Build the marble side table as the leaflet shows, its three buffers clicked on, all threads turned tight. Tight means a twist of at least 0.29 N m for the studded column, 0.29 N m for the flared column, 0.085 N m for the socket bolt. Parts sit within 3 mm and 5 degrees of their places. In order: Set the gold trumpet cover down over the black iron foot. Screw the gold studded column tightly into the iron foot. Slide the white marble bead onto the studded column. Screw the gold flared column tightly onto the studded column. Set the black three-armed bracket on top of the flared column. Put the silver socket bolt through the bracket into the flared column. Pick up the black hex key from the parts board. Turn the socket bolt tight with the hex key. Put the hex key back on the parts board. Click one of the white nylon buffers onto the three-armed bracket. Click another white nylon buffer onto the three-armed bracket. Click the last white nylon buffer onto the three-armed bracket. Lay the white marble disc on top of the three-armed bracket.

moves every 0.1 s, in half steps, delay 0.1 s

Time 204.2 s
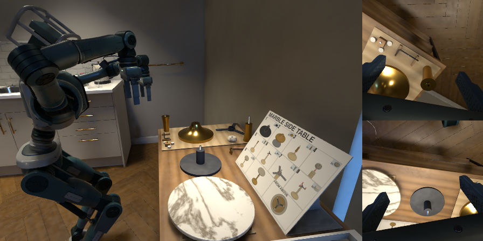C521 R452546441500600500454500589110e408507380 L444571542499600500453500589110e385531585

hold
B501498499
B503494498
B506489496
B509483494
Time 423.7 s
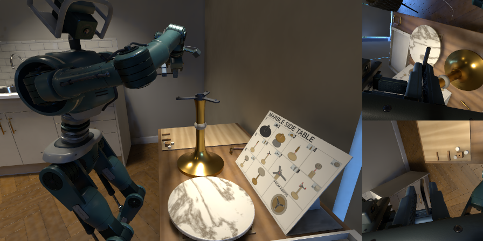C521 R494526479493571570507571430020e473509374 L480528476507570429493571570005e444511580

R501472455500494494500 L499504501500502497500
R497480439502486487500 L497518511500508492500
R491496425502474476500 L494540528502518482500
R489510414503464466500 L492562544503528472500
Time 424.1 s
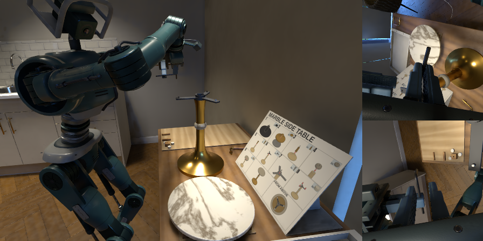C521 R493522466493571570523570432020e469511364 L479533479507570429503571570005e440514582

R484520406505458462500 L491578554505536465500
R485524404503456460500e456536426 L489586558506540460500
R485526404503456458500 L488588559505540459500
R483526402503454458500 L488590562505540459500
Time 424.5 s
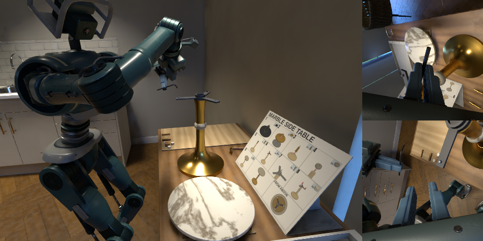C521 R490527444494571571563558448020e459519347 L477551492507570429543562565005e424522588

R483526402503454458500 L488588559506540460500
R485526404503454458500 L491588559508540459500
R485526404505456459500 L489588561506540458500
R485526401503456460500 L488588562505542459500
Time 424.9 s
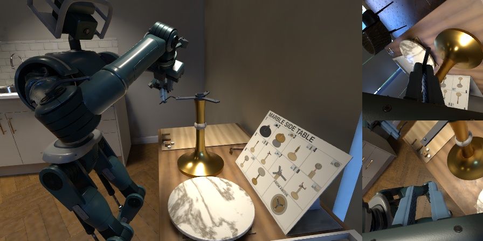C521 R486533423494570571592532476020e445527334 L474571505507570429577541549005e411524589

R485526401499460462500 L488586559505542459500
R486526402493468470500 L488588559512538463500
R486528399486480477500 L488592565523534472500
R487530398480492486500 L489592566536528482500
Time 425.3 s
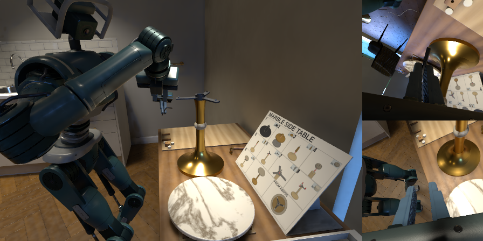C521 R482539400496575566600508498020e429530326 L471591519506574433596515525005e406524589

R489530397473500493500e438480476 L489594569551520492500
R489528397470506495500e445482484 L488596573561514500500
R489526402472506494500e448486486 L487594576565512501500
R490524421477506497500 L490588571562510501500
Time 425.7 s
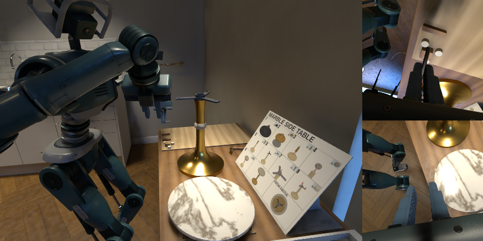C521 R479545378501587549600502495020e416526322 L468612535501595469599504515005e413524589

R494516445484504498500 L493582562555508499500
R498510469490502498500 L495574544540504501500
L498560521521502499500
R499500499 L500548508e535512493
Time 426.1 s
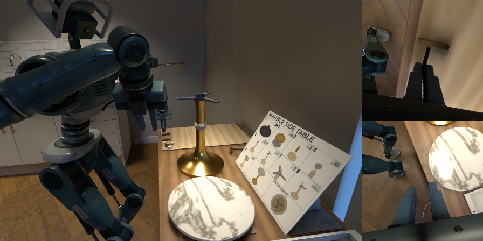C521 R478547370503591542600500493020e412525321 L467629544500600499599500511005e424529588

L500534503
L501520501500500500500
L497514500
hold
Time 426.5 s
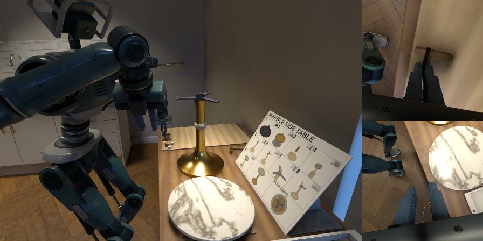C521 R478547370503591542600500493020e412525321 L467634545500600499599500511005e428530587

L500502500
hold
hold
L500502500500500500515
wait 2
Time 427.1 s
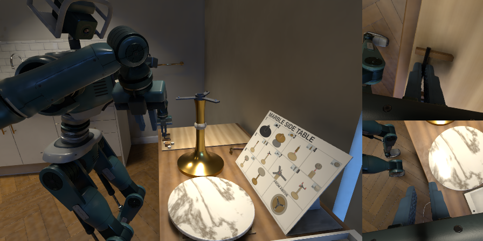C521 R478547370503591542600500493020e412525321 L467635545500600500599500511015e428531586

hold
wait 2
L500494500
L500484500
L502476490500498500500
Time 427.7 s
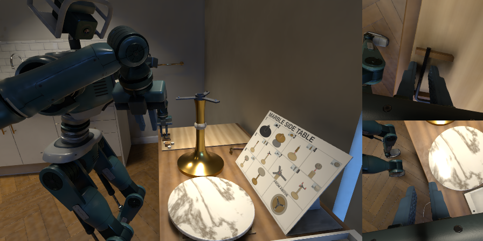C521 R478547370503591542600500493020e412525321 L467634545500600500599500511020e427530587

L505472476500496500500
L513474454500492500500
L521480430500486500500
L525486411500484500516
